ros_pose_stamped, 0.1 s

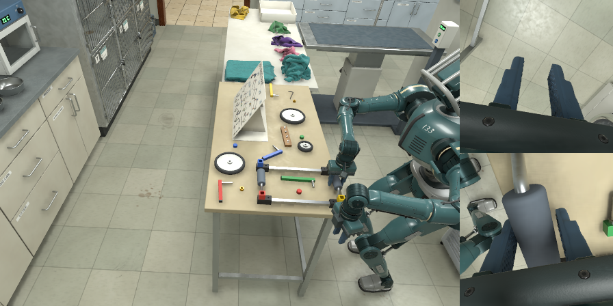R 425 102 859, 0 0 -100, 100 -1 0, 42. L 511 448 952, 0 0 -100, -27 96 0, 28. Base. Camera 905 1104 1882, 0 -75 -66, -100 -3 4
right_pose: {position: {x: 0.4246, y: 0.1015, z: 0.8590}, orientation: {x: 0.712, y: 0.702, z: 0.000, w: 0.003}}
right_gripper: {position: 0.0421}
left_pose: {position: {x: 0.5111, y: 0.4476, z: 0.9522}, orientation: {x: 0.135, y: -0.991, z: -0.002, w: 0.000}}
left_gripper: {position: 0.0281}
base: {forward: 0.0000, left: 0.0000, turn_left: 0.000}

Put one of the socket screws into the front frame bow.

right_pose: {position: {x: 0.4242, y: 0.1019, z: 0.8592}, orientation: {x: 0.712, y: 0.702, z: 0.000, w: 0.003}}
right_gripper: {position: 0.0561}
left_pose: {position: {x: 0.5109, y: 0.4475, z: 0.9525}, orientation: {x: 0.135, y: -0.991, z: -0.002, w: 0.000}}
